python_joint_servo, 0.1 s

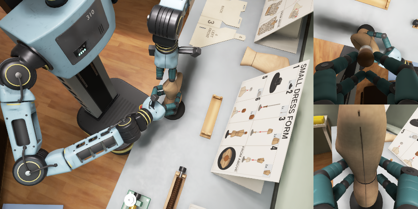R joints 42 47 -68 114 -75 26 -143, 418 45 152, 14 94 -30, 99 -15 0, 36, tips 18 -29 131, 19 24 131, -19 28 131, -19 -28 131. L joints 116 26 -93 103 -66 93 14, 402 43 302, 0 0 -100, 46 -89 0, 22, tips 19 19 131, 19 -19 131, -19 -7 127, -19 7 127. Torso joints 656. Base. Camera 625 -276 961, -26 29 -92, 82 57 -6
right.servo_j([0.737, 0.815, -1.181, 1.991, -1.307, 0.449, -2.492])
right.gripper.move(0.036)
right.move_thumb(0.018, -0.029, 0.131)
right.move_index(0.019, 0.024, 0.131)
right.move_middle(-0.019, 0.028, 0.131)
right.move_ring(-0.019, -0.028, 0.131)
left.servo_j([2.027, 0.459, -1.628, 1.794, -1.145, 1.622, 0.242])
left.gripper.move(0.022)
left.move_thumb(0.019, 0.019, 0.131)
left.move_index(0.019, -0.019, 0.131)
left.move_middle(-0.019, -0.007, 0.127)
left.move_ring(-0.019, 0.007, 0.127)
torso.move(0.656)
base.move(0.000, 0.000, 0.000)

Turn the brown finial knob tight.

right.servo_j([0.735, 0.814, -1.179, 1.990, -1.304, 0.449, -2.496])
right.gripper.move(0.021)
right.move_thumb(0.018, -0.018, 0.129)
right.move_index(0.018, 0.008, 0.125)
right.move_middle(-0.020, 0.011, 0.126)
right.move_ring(-0.020, -0.012, 0.126)
left.servo_j([1.980, 0.496, -1.576, 1.821, -1.177, 1.661, -0.326])
left.gripper.move(0.008)
left.move_thumb(0.019, 0.009, 0.127)
left.move_index(0.019, -0.003, 0.125)
left.move_middle(-0.019, -0.004, 0.126)
left.move_ring(-0.019, 0.004, 0.125)
